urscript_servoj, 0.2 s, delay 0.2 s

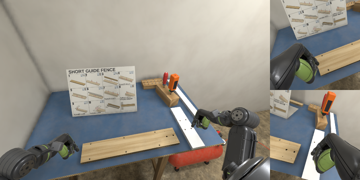R joints -5 16 59 117 49 -98 -6, 305 -478 911, 13 35 -93, 92 -39 -2, 0, tips 21 45 80, 18 48 125, 6 44 74, -10 40 66, -22 38 60. L joints 25 31 -36 114 40 -69 39, 450 67 903, -10 -38 -92, -97 26 0, 0, tips 21 -44 80, 18 -47 124, 6 -44 75, -10 -40 67, -22 -38 60. Torso joints 469. Base. Camera 98 -40 1450, 69 -35 -63, -45 -89 0
servoj([-0.0910, 0.2877, 1.0330, 2.0346, 0.8471, -1.7114, -0.1116]) # right
rq_move(255) # right
set_thumb([0.021, 0.045, 0.080]) # right
set_index([0.018, 0.048, 0.125]) # right
set_middle([0.006, 0.044, 0.074]) # right
set_ring([-0.010, 0.040, 0.066]) # right
set_little([-0.022, 0.038, 0.060]) # right
servoj([0.4311, 0.5441, -0.6295, 1.9923, 0.6923, -1.2117, 0.6844]) # left
rq_move(255) # left
set_thumb([0.021, -0.044, 0.080]) # left
set_index([0.018, -0.047, 0.124]) # left
set_middle([0.006, -0.044, 0.075]) # left
set_ring([-0.010, -0.040, 0.067]) # left
set_little([-0.022, -0.038, 0.060]) # left
set_torso([0.469])
set_base([0.000, 0.000, 0.0000])

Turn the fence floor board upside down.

servoj([-0.1805, 0.2094, 0.9568, 1.9915, 0.9374, -1.5783, -0.2264]) # right
set_index([0.017, 0.048, 0.124]) # right
set_middle([0.007, 0.043, 0.074]) # right
set_ring([-0.010, 0.040, 0.067]) # right
set_little([-0.022, 0.038, 0.059]) # right
servoj([0.3363, 0.6084, -0.5963, 1.8773, 0.7968, -1.0196, 0.5400]) # left
set_index([0.018, -0.047, 0.125]) # left
set_middle([0.007, -0.044, 0.075]) # left
set_base([0.000, 0.000, 0.0006])
